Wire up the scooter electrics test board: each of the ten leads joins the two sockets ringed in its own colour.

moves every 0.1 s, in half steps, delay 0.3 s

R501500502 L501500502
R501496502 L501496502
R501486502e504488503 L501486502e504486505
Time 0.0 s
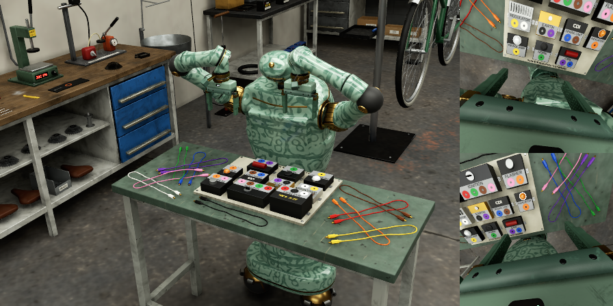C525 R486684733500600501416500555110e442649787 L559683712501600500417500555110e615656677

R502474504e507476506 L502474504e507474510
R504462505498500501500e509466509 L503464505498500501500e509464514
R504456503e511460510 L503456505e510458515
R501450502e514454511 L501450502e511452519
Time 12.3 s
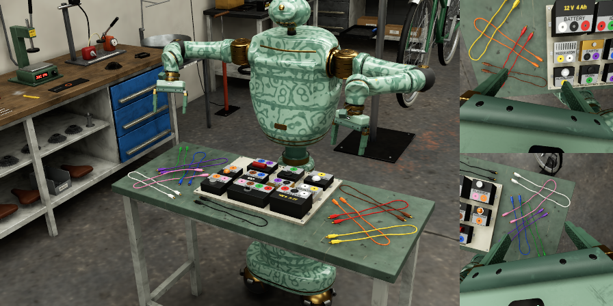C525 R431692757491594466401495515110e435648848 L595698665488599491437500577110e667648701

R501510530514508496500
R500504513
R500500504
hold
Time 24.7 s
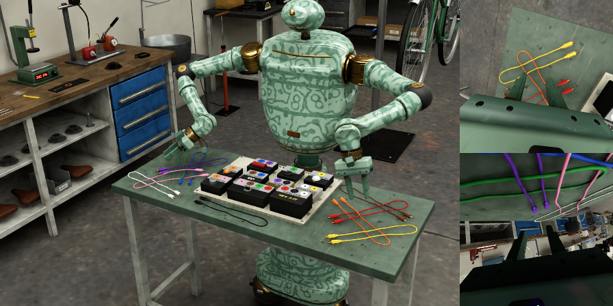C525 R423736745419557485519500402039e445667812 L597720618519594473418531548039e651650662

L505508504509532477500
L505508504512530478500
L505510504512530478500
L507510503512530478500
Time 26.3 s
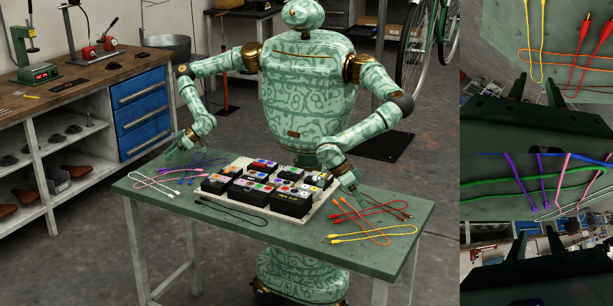C525 R423736745419557485519500402039e445666812 L602728620553581475510523597039e635655658

L503518501516518485500e476508499
L503522501509510492500
L501524502
L501518502
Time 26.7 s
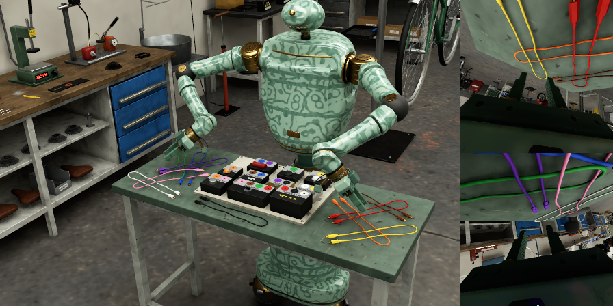C525 R423736745419557485519500402039e445666812 L602731621561576476531505595039e630658658

L500508500500500500500
hold
hold
hold
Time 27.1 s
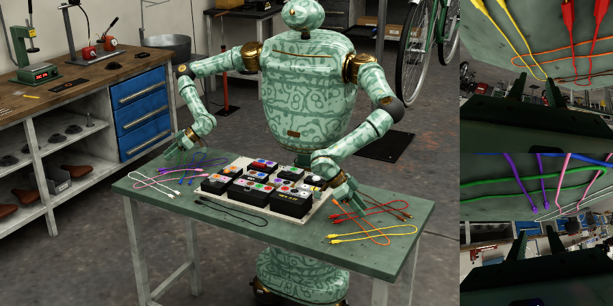C525 R423736745419557485519500402039e446666811 L603735621562575477535500594039e628660658

hold
hold
hold
L501498502
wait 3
R488510496500498500481 L497498495497516499500
R476522492 L493496490496532500500
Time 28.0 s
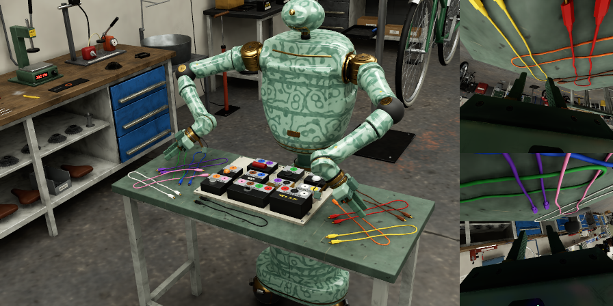C525 R423736745419557485519500402039e446666811 L603736621562575477535500594039e628660658

R474536493 L492494491496540500500
R480544494 L492494491496540500500
R487546494 L491496489494540499500
R493540497 L491496489493540500500
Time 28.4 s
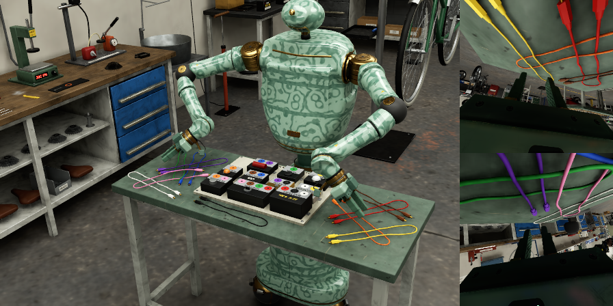C525 R420739744419557484519500402020e446667811 L602735619558574467548502587039e630660658

R497528499 L491494489494540502500
R499518503500500500479 L491494489496538500500
R501508502 L489494490496538500500
L487496492496540500500
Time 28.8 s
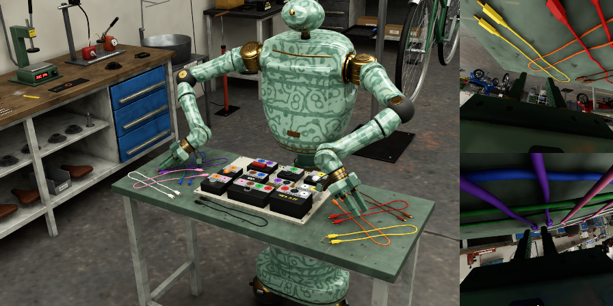C525 R417749743419557484519500402020e446671807 L600734617545573448572505569039e636660659

L487496492493540500500
L487496492493540500500
L487496494496540500500
L486496493496540500500
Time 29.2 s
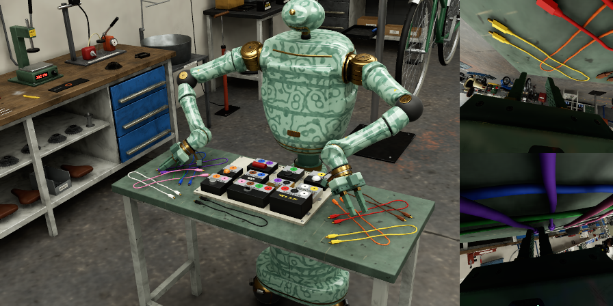C525 R417750744419556484519501402011e447672806 L597733615528571435589507546039e644660661

R501504497 L486494493496540500500
L487496494494540499500e532490513
L487496494494538502500e529486512
L484494494494538502500
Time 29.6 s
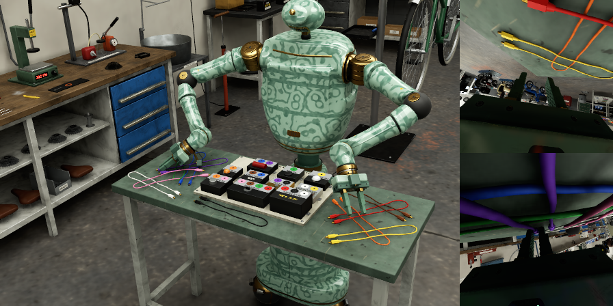C525 R417750744419556485519501402011e447672806 L594733614507569428598508518039e651659663

L485496495496540500500
L486496497496540500500
L486496497496540500500
L486496497496540500500
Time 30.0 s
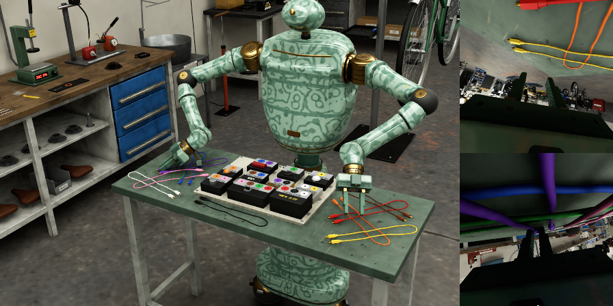C525 R417750744419556485519501402011e447672806 L591732613486566426599509489039e658656666

L486496497494538502500
L487496499494538502500
L486498500496540500500
L487498499496540500500
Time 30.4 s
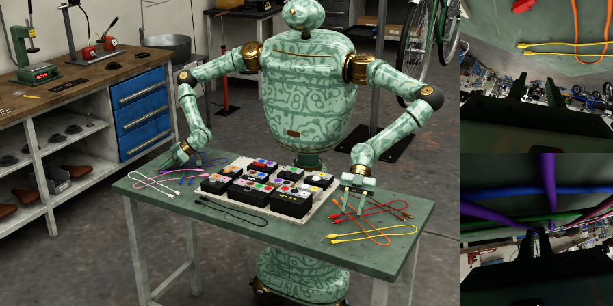C525 R417750744419556485519501402011e447672806 L588731612465564431591508460039e664655669

L487498499496540500500
L487498501496540500500
L487498501496540500500
L488500500496540500500
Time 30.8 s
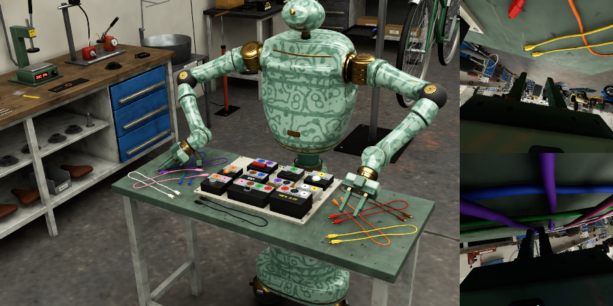C525 R417750744419556485519501402011e447672806 L586731612446561442576507436039e667654671

L488500500496538500500
L488502503496538500500
L489500505496540500500
L491502504496538500500
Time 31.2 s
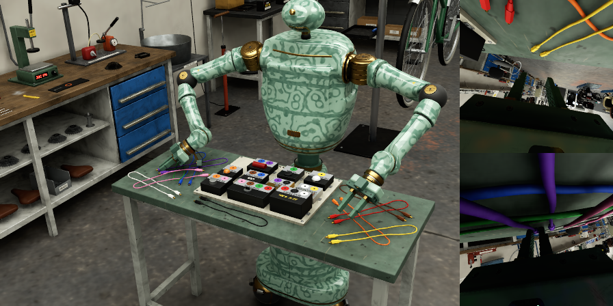C525 R417750744419556485519501402011e447672806 L583731612431559458554504416039e667655671

L488506500496534500500
L487512499496530500500
L489518498498518501500
L493522497
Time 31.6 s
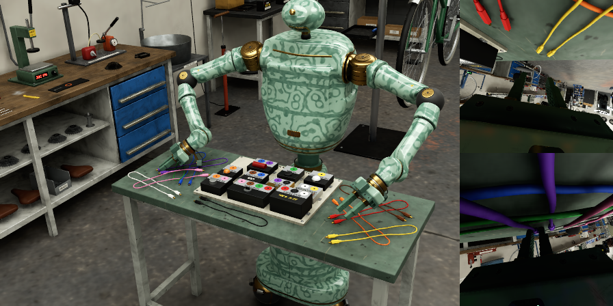C525 R417750744419556485519501402011e447672806 L581732613422558477529501404039e664657670

L496518498
L499508498
L497502499
hold
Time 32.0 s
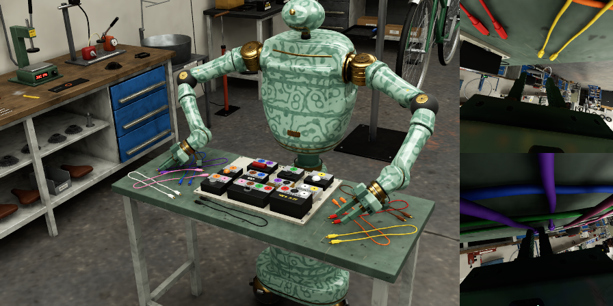C525 R417750744419556485519501402011e447672806 L580736612419557486518500402039e659661667

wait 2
L500500500
R501502497 L497502499500500500482
R502486499 L489512498
R500472500 L478520495
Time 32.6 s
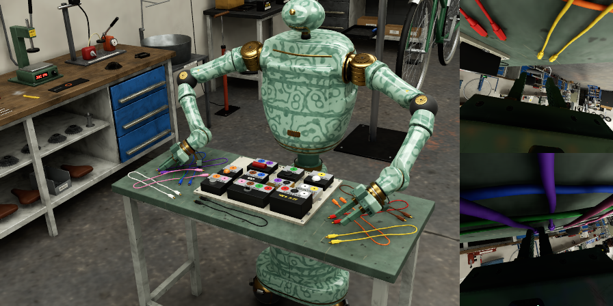C525 R417750744419556485519501402011e447672806 L579736612419557485518500402039e659662667

R498476501 L483516496
hold
hold
hold
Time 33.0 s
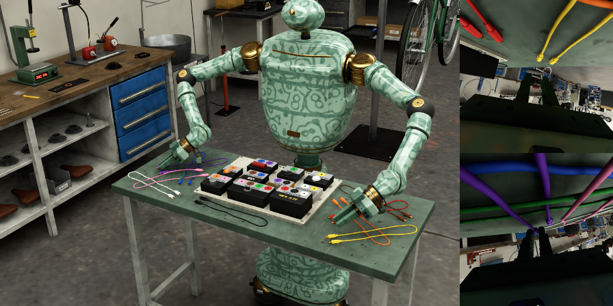C525 R417746744419557484520500402011e446671807 L576739611419557486518500402021e656664667

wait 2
R499468503500488504500 L494522499
R496438505500476512500 L486544497
R494426509501468516500 L487548499
R496428512502464518500 L494540499
